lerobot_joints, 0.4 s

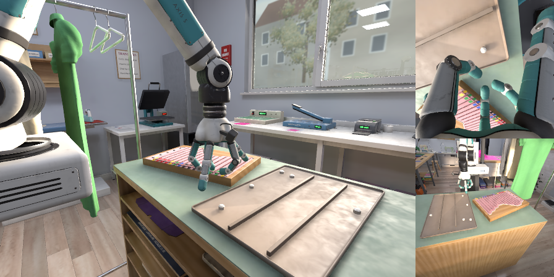R joints 15 15 127 0 38 -121, 453 -103 95, 0 0 -100, -28 96 0, 27, tips 0 -21 133, 111 -36 131, 13 18 132, -12 18 132, -113 -37 129. Torso joints 706. Base. Camera 108 -492 299, 62 75 -21, 77 -64 -2
{"j1.pos": 15.0, "j2.pos": 15.1, "j3.pos": 127.4, "j4.pos": 0.4, "j5.pos": 37.6, "j6.pos": -121.3, "grip.pos": 17, "thumb_x.pos": 0.0, "thumb_y.pos": -21.3, "thumb_z.pos": 132.8, "index_x.pos": 111.4, "index_y.pos": -36.3, "index_z.pos": 130.6, "middle_x.pos": 12.5, "middle_y.pos": 17.7, "middle_z.pos": 132.2, "ring_x.pos": -12.2, "ring_y.pos": 17.7, "ring_z.pos": 132.5, "little_x.pos": -113.0, "little_y.pos": -36.9, "little_z.pos": 129.0, "t1.pos": 706.3, "forward.pos": 0.0, "left.pos": 0.0, "turn_left.pos": 0.0}

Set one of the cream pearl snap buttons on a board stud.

{"j1.pos": 17.3, "j2.pos": 21.6, "j3.pos": 127.4, "j4.pos": 0.3, "j5.pos": 30.9, "j6.pos": -123.6, "grip.pos": 17, "thumb_x.pos": 0.0, "thumb_y.pos": -21.3, "thumb_z.pos": 132.9, "index_x.pos": 114.1, "index_y.pos": -37.0, "index_z.pos": 127.7, "middle_x.pos": 13.0, "middle_y.pos": 17.7, "middle_z.pos": 132.0, "ring_x.pos": -12.3, "ring_y.pos": 18.0, "ring_z.pos": 132.6, "little_x.pos": -112.8, "little_y.pos": -36.9, "little_z.pos": 129.1, "t1.pos": 706.4, "forward.pos": 0.0, "left.pos": -0.2, "turn_left.pos": 0.0}
